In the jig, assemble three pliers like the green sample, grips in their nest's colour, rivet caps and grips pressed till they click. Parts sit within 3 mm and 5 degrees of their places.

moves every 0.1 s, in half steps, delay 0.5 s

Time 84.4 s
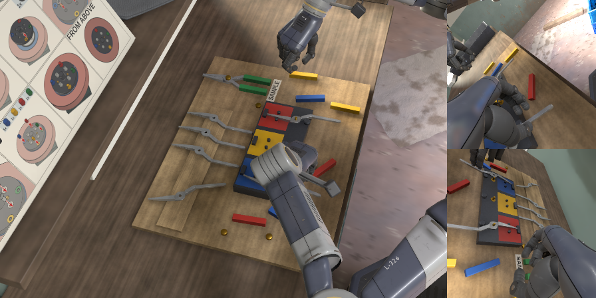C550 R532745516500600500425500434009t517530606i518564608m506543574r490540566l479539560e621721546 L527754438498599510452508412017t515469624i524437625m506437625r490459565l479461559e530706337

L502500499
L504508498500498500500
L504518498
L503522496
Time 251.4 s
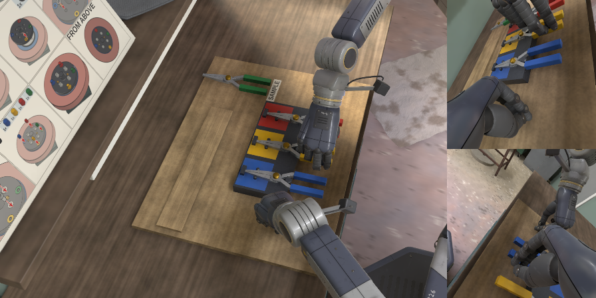C550 R540753450500600500469500405000t514542624i524550625m506551626r490541560l478540554e583676538 L516764415499600501529502404000t514452622i522456623m506452623r490458557l478459552e550708317

R525472604499522498500r500500502e611500514 L507416467500508500500t500503500r500500502
R526472601501524497500m500501500l501499501 L509420461500510500500r500500502
R527472603502524499500r500499501 L510436468500508500500r500500502l501500501
R527470603502522499500r500499501e590504491 L510456477500506500500r500500502
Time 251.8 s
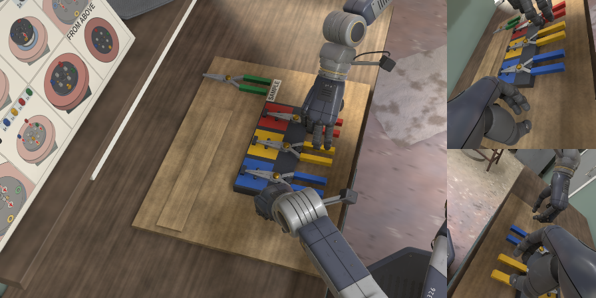C550 R543745465500600500458500409035t514522624i525571626m506573626r490541562l478540557e602677547 L517754415500600500528500404025t515473625i525434626m505431625r490459562l478460556e549703316

R525470604500522500500e578496484 L505478488
R525472600500522500500e569496482 L500494496l500501501
R520478582502518499500e549500486
R514484561502512499500e527498490 L502500499
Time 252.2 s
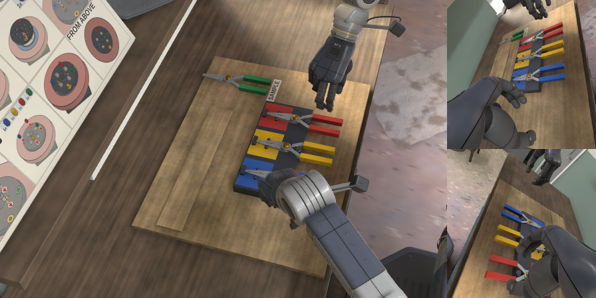C550 R549739488500600499443499418045t515516625i524577625m506576626r490541565l478540559e628678551 L518736408500600500523500403045t515484625i524423625m506423625r490460564l478460558e554696312

R508492532
R505496509502502499500
hold
R502500499
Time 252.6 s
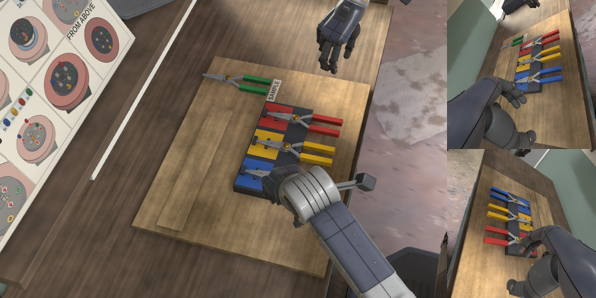C550 R554733508499600499431499428046t515516625i524577625m506577626r490540566l479539559e647679548 L519730405500600501520501402045t515484625i524423625m506423625r490460566l479460559e556694311

hold
hold
hold
hold
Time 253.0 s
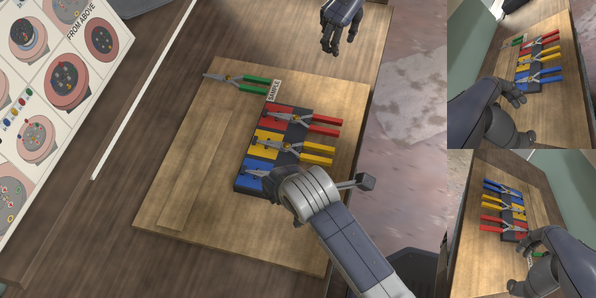C550 R557730519500600500426500433046t515516625i524577625m506577626r490540566l479539559e651678546 L519730405500600500520500402045t515484625i524423625m506423625r490460566l478461560e556694311

hold
hold
hold
hold
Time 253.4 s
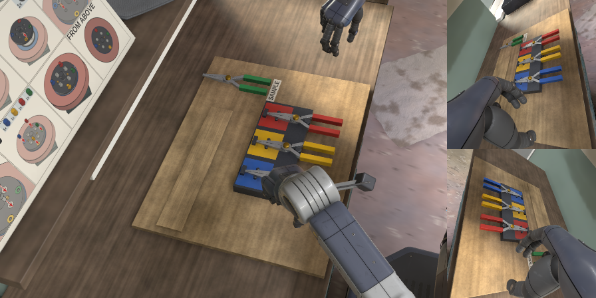C550 R557730519500600500426500433046t515516625i524577625m506577626r490540566l479539559e651678546 L519730405500600500520500402045t515484625i524423625m506423625r490460566l478461560e556694311

hold
hold
hold
hold
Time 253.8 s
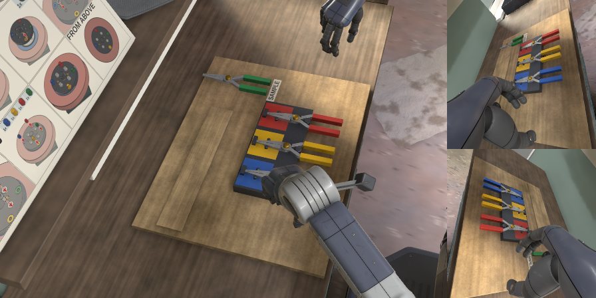C550 R557730519500600500426500433046t515516625i524577625m506577626r490540566l479539559e651678546 L519730405500600500520500402045t515484625i524423625m506423625r490460566l478461560e556694311

done
